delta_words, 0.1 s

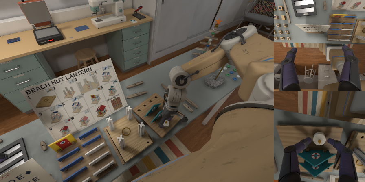R 157 635 343, 0 100 0, -75 0 -66, 45, tips 0 -31 146, 0 31 147. L -378 333 44, 0 100 0, 79 0 62, 126, tips 0 75 146, 0 -74 147. Base. Head -38 48. Camera 677, 0 75 67, 100 0 0

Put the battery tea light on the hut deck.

R down 7 near 1 tipaway 0 close 8t500505500i500495500 L right 0
